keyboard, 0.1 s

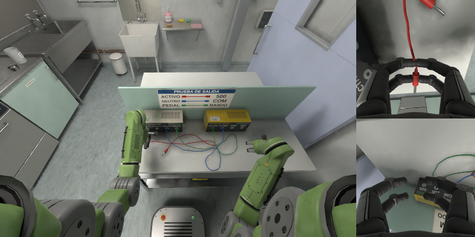R 426 647 325, 32 82 49, -94 32 8, 30, tips 18 -23 130, 18 23 130, -18 23 131, -18 -23 131. L -201 758 394, 0 100 0, -11 0 -99, 0, tips 19 6 128, 18 -5 128, -18 -11 127, -18 12 127. Base. Head 0 52. Camera 807, 0 79 61, 100 0 0

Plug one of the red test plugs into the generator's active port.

R> x1 L> a1 r1 s1 e4
